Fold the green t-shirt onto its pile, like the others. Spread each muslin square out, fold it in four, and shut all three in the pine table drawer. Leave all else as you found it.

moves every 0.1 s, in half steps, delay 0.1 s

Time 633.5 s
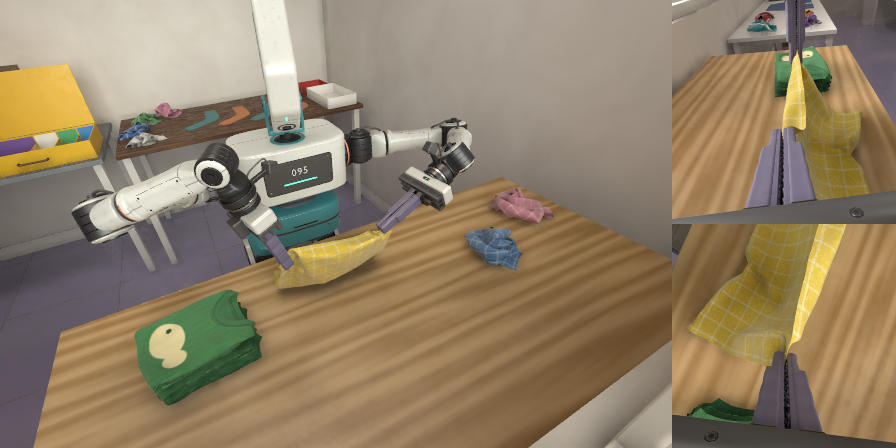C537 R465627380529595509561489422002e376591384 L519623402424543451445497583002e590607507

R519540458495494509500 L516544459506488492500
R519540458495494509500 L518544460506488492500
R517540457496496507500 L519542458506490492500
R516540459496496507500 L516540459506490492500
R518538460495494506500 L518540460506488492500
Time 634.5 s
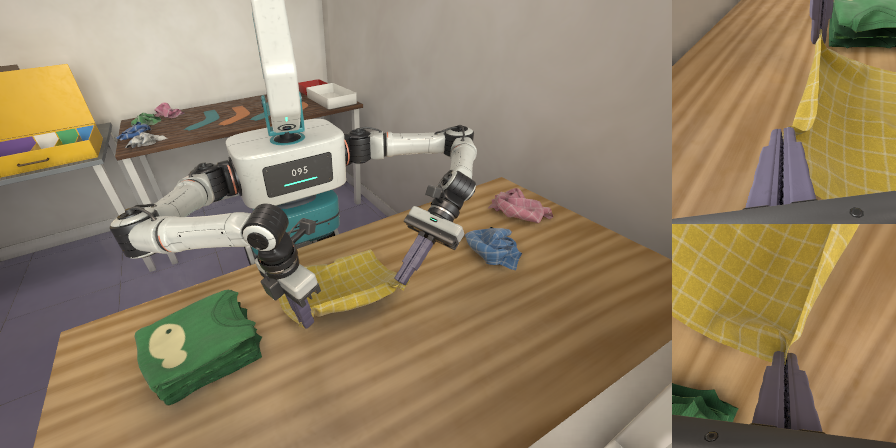C537 R475648358513599505570494429002e395597379 L528646380442560444429497570002e589607491

R515530465496496507500 L514530467505490494500
R514528467496496507500 L514530467505490494500
R514524467496494507500 L514528469505490491500
R514524469496496507500 L514526469505490491500
R514524469496496504500 L514522469505492494500
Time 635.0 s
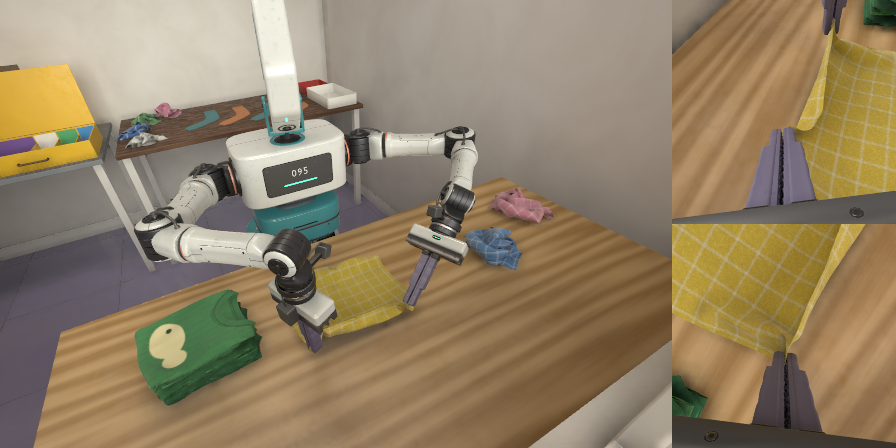C537 R479656348506600503574498432002e406599378 L531654371452566443423498563002e587605482

R513520471496496504500 L513520471504494496500
R513518471 L514520473502494496500
R512516472498498504500 L513518475502494496500
R511516474498498504500 L510516476502496496500
R510514476498498504500 L510516476502496496500
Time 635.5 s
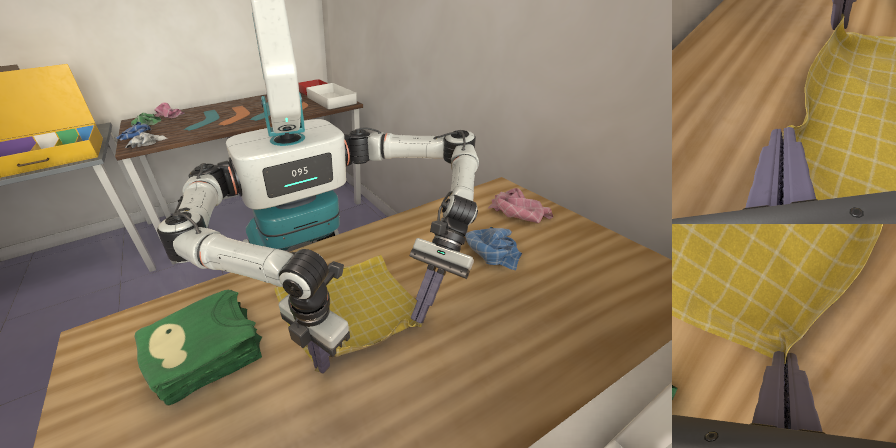C537 R482661340502600502575500434002e416601379 L535659364458570443419499559002e585604475

R511512479498498504500 L510514480502496496500
R509510482 L508510484502496496500
R505506491497498501500 L505506489
hold
hold
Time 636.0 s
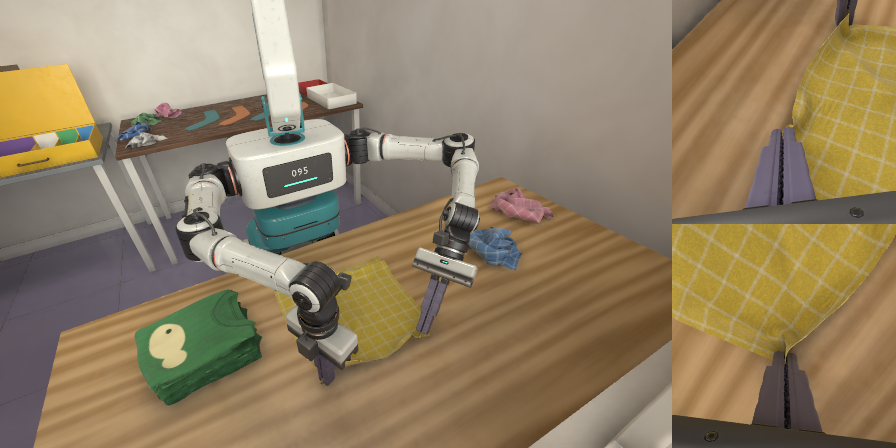C537 R484664336500600500577500436002e424602381 L537662359461572443418500557002e583605470

L500498500
hold
hold
R496500498 L503502499
R493502496 L504504500
R491502495 L504504500
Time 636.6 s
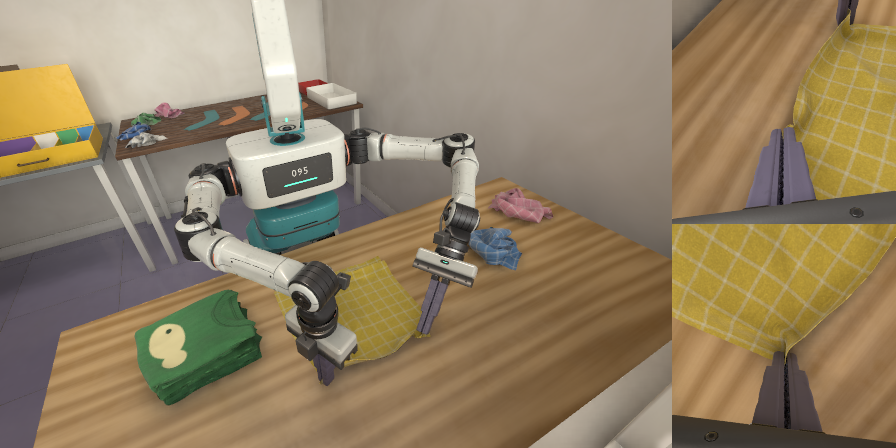C537 R483664336500600500576500436002e424602380 L537662359461572443418500557002e583605470

R491502495500500500516 L504502500500498500516
R496502496 L505502498
R498502495500500500528 L506502496500500500528
R500502496 L506500496
R500500496500500500506 L505500498500500500506
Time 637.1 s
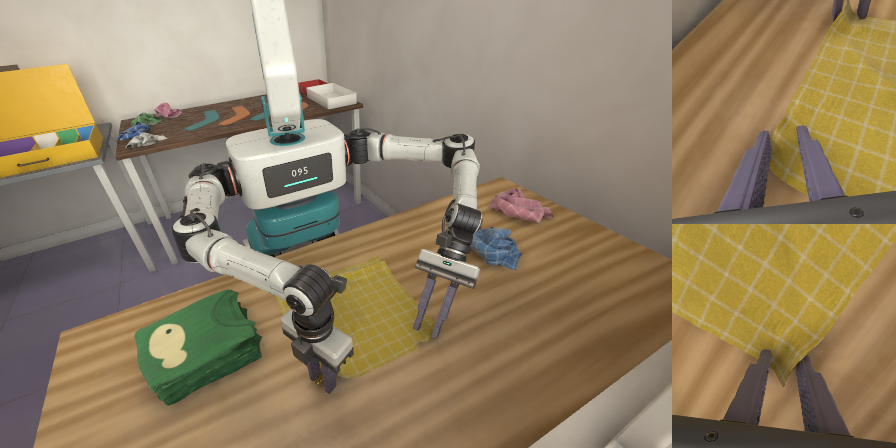C537 R482664334500600500576500436030e422603380 L539663359461572442417500556030e583606470

R500498496 L505500498
R501498494 L507498499
R500496496 L505496498
R499492497 L505494498
R499490497500502500500 L504486497504500497500
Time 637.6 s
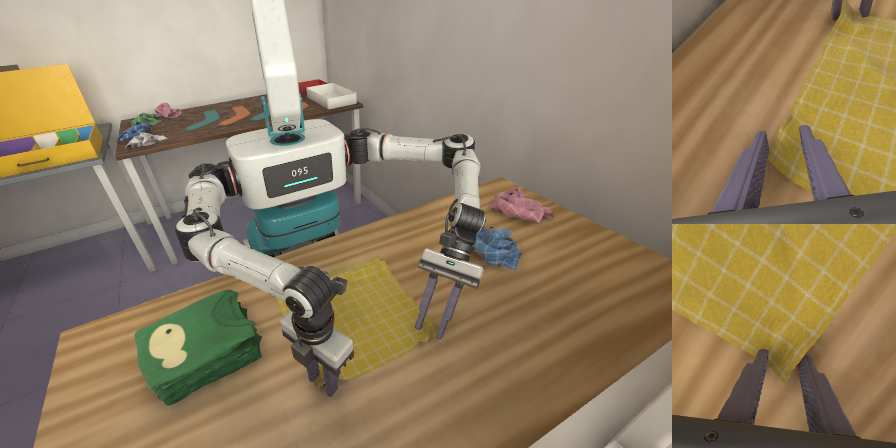C537 R482664333500600500577500436036e424602380 L540662358461572442417500556036e583606470

R499488497500504500500 L505476498509498496500
R498484499500506500500 L505466498513494493500
R498482499500508500500 L504460500513492491504
R500480500500508500500 L504454502516494490500
R500478500500510500500 L504452504522492488508e471446469
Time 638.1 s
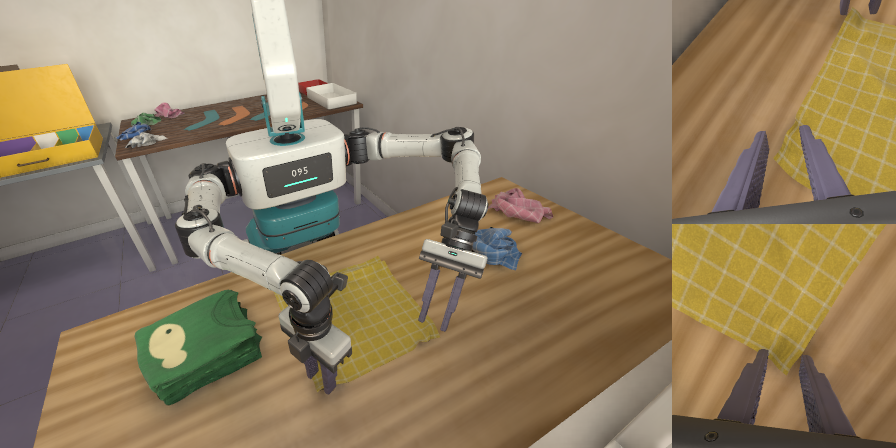C537 R482659333500600500573500432036e424601381 L542654358468579448415500553036e581599467

R500480500500512500500 L503448508524490488500e463442466
R498482499500514500500 L501446512527490487504e458444468
R497484501500518500500 L501446516527490487500
R497484501500520500500 L499444520529490488504
R496486503500520500500 L495444524529490488500
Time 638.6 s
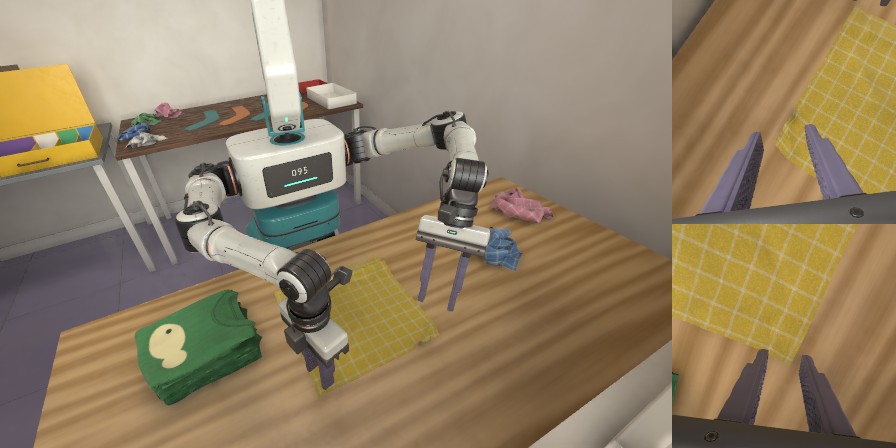C537 R481654333500600500563500422036e425598381 L542639361481592466410498544053e571585459

R497488505500520500500 L494448526527490487503
R496490507500520500500 L494452529527490487500
R496490507500518500500 L494456529524490488503
R495494506500516500500 L492460529522492488500
R495496506500514500500 L493466528520494492500
